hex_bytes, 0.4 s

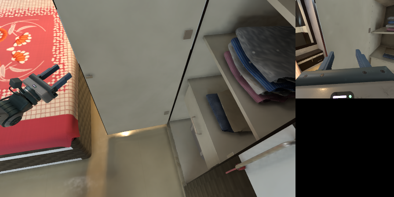R -308 529 453, 58 0 81, 81 1 -58, 60. Camera 1644, 3 84 54, 100 -4 0

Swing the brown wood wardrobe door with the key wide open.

done
